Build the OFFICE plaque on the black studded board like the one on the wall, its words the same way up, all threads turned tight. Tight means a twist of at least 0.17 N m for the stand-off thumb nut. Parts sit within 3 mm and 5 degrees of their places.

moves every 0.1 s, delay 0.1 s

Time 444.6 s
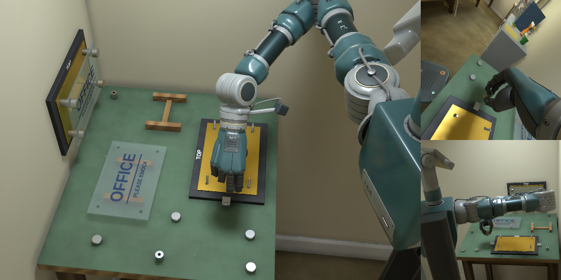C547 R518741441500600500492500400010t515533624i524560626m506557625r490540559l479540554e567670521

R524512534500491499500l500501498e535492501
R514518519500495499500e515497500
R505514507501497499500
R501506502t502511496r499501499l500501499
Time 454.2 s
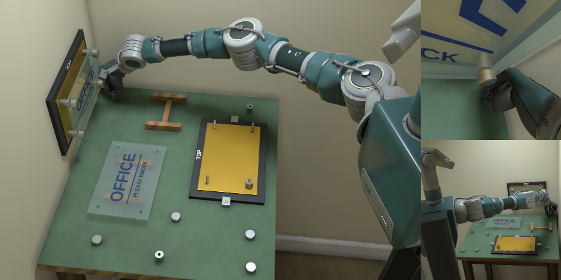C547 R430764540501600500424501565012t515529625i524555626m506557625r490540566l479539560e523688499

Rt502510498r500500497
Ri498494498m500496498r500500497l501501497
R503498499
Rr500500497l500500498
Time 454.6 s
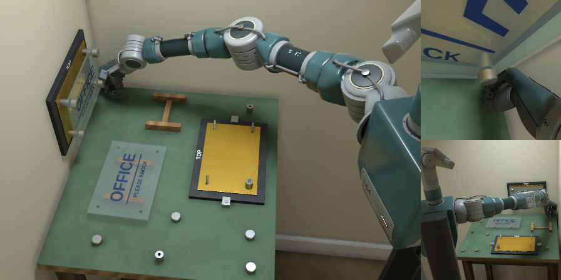C547 R430764540501600500424501565010t514531624i525554626m506557625r490540562l479539556e524687499

R503497498i498493498r500500497l500500498
R507489495t502510497l500500498
R515479492r500501497l500501498
R528477486500501500500t502511497m500496499
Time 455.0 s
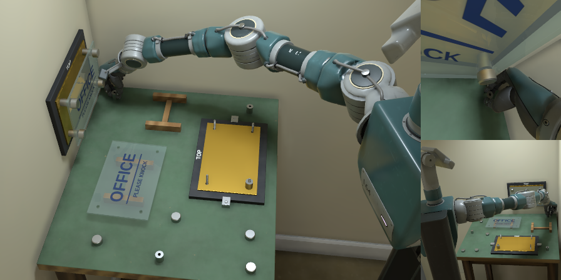C547 R430763539501600500424501565010t514531625i524554626m506557625r490540559l479540553e525686501

R540482481500503500500t502512497i498492497m499495498l500501499
R549487477500504500500r499501499l500501499
R554489475499504500500
R557490473499505499500i498492497r500501499l500501499
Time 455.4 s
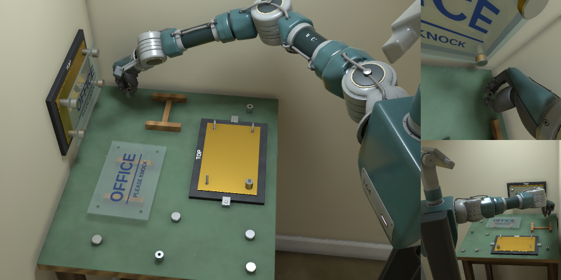C547 R444756533500600501426500568010t514531624i524554626m506557625r490541557l479541552e542678513

R558490472499505499500
R558490472500505499500e542486512
R558490473500506499500r499502499e542487510
R558490473499506499500e540489507
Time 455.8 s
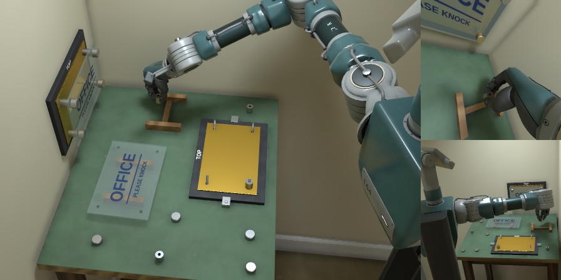C547 R467751522500600500431500573010t514531624i524554626m506557625r490542556l478542551e561670520

R557489473499505500500e540488504
R556490474499505499500
R555491475500504499500
R547494478500503499500
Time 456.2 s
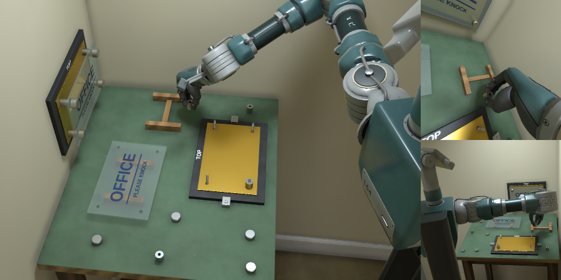C547 R490747511499600500437500578010t514531624i524554626m506557625r489543556l478542551e578666521

R534500484
R520504491499501499500
R509503496
Ri498491497m500496499
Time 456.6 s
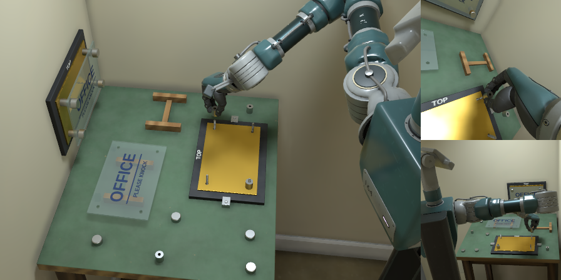C547 R505746504500600500440500580010t514531624i524554626m506556625r489543556l478542551e587662521

hold
hold
hold
hold
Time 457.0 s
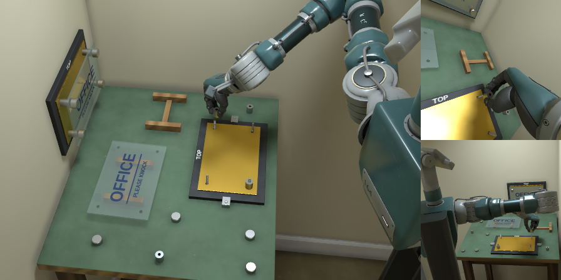C547 R505746504500600499440501580010t514531624i524554626m506557626r489543556l478542551e587662520

R499500500
R498501500
hold
hold
hold
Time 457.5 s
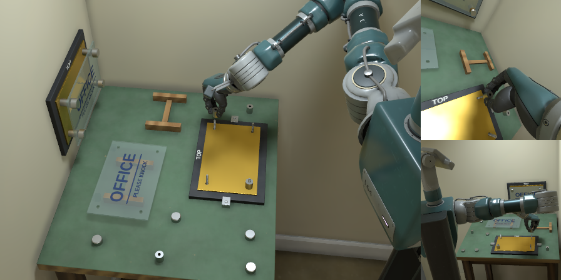C547 R504747504500600499440501580010t514531624i524554626m506557626r489543556l478542551e586662521

R501505500502500503500
R500510501502500506500
R500512500501500505500
R501509499
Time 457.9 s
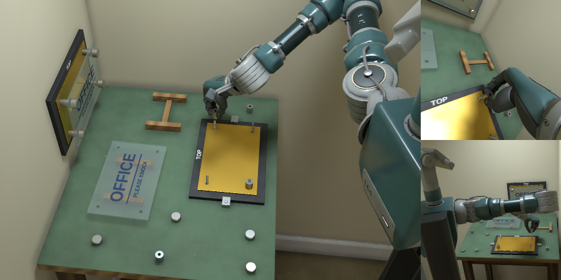C547 R504749505496600501440497580010t514531624i524554626m506557626r489543556l478542551e586662521

R501507499
R500505499
R500503499
hold
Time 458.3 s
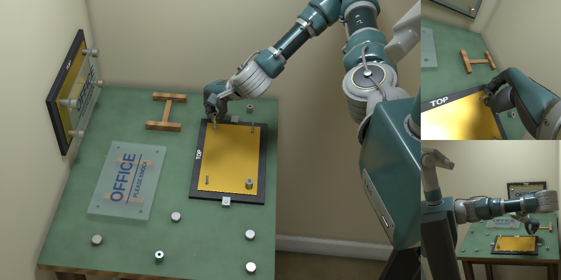C547 R504752505495600501440496580010t514531624i524554626m506556626r489543556l478542551e585662521

hold
hold
R501503499t503513497i497491496
R501507499
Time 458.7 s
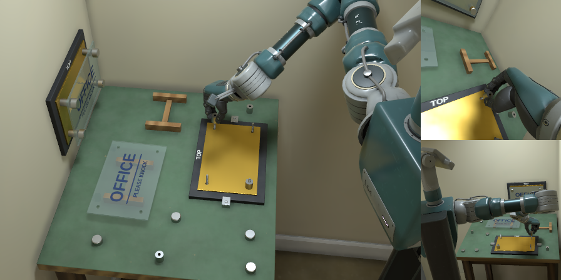C547 R504753505495600501440496580010t514531624i524554626m506556626r489543556l478542551e584663521

R501511499501500500500
R500512500
R500512499
R501510499
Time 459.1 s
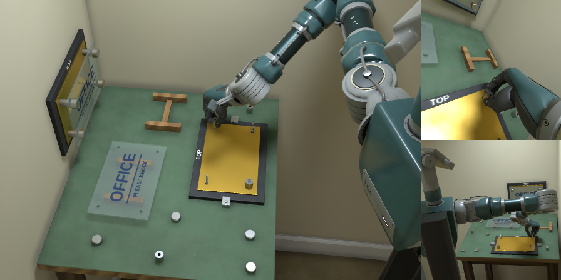C547 R504757505495600502440496580010t515530625i524554626m506556625r489543556l478542551e582664521

R501507499
R501505499
hold
hold
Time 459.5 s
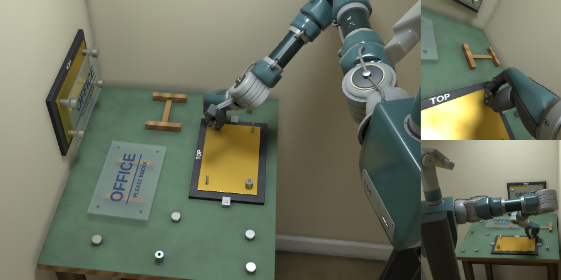C547 R504760505494600502440495580010t515531625i524554626m506556625r489543556l478542551e579664521

hold
Rt501506498i499495498m500499499
Rt500499500i500499500m500499500
Ri500501500m500501500
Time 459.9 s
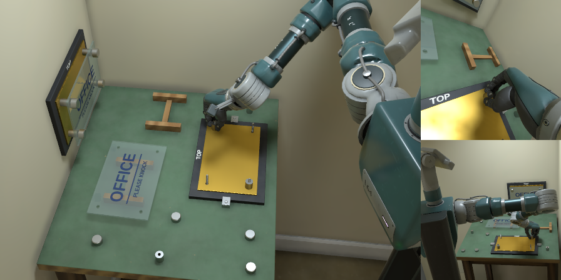C547 R504760505495600502440495580010t515530625i524555626m506557625r489543556l478542551e579664521

Rt500499500i500502500m500502500
Rt500498500i499502500m500503500
R500499499t500497500i499503500m500503500
Rt500493500i501515500m500509500r500498504l500499503
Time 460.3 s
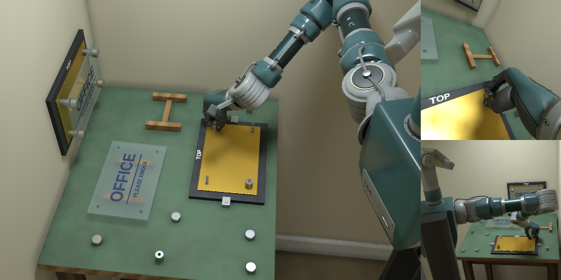C547 R504760505495600502440496580015t514528625i523557626m506559626r489543556l478542551e579664521

Rt501490500i500517499m500514500
Rt501487500i500518499m500516500r500498507l501498506
Rt501492500l500499503
Rt500497500i500504500m501506500r500500503l500500503
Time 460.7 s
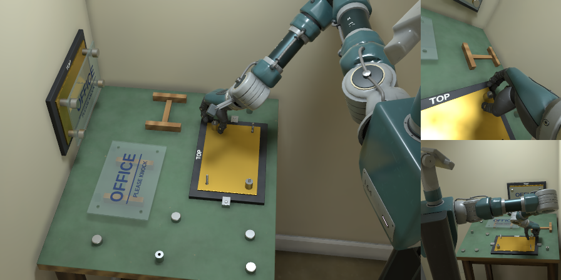C547 R504760505495600502440495580044t515516625i523575625m506574626r490541561l478540555e579664521

Rr500500502l500500502
Rr500500502
hold
Rr500500502l501500501
hold
R501494499
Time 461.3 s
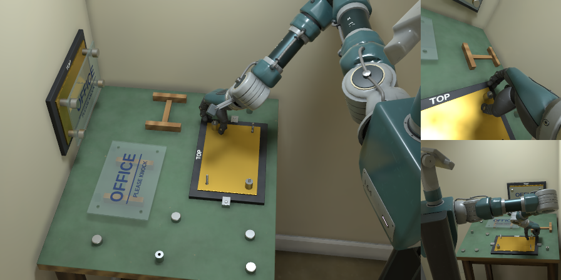C547 R504760505495600502440495580048t515515625i523577625m507578626r490541565l478540558e579664521

R501486499l500499501
R501480499e517499500
R501480499e516498500
R501485499l501500500
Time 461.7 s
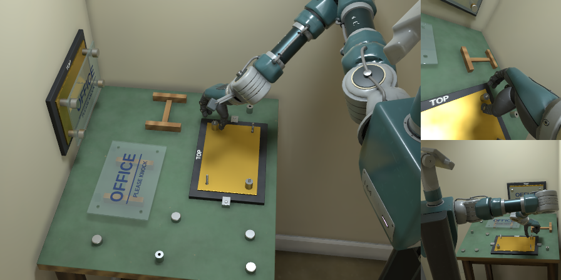C547 R504754505494600502440495580048t515515625i523577625m507578626r490540566l478539560e583664521

hold
R500498499
hold
hold
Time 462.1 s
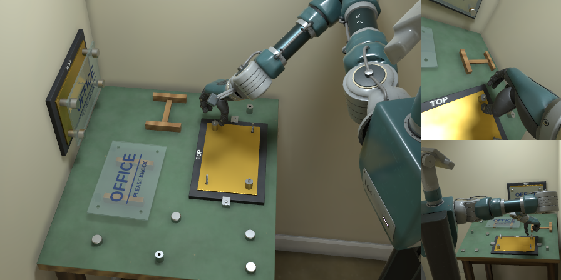C547 R504752505495600502440495580048t515515625i523577625m507578626r490541566l479539559e585663521

B498503500
B491513500
B481527501
B473540501
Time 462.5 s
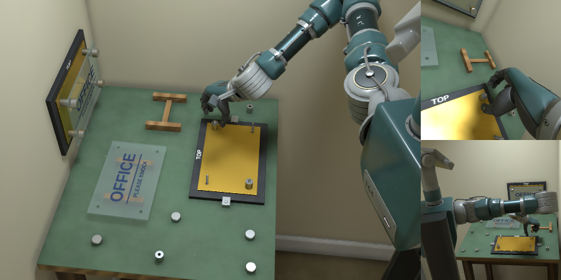C547 R506752503495600501440496580048t515515625i523577625m507578626r490541566l479539559e587663520

B468546501
B469546500
B474538500
B483526500
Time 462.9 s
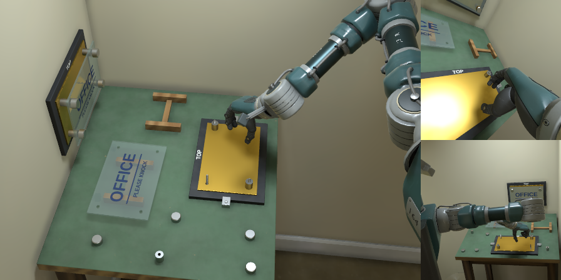C547 R523751486494600502440495580048t515515625i523577625m507578626r490541566l479539559e601663505

B493511501
hold
hold
hold
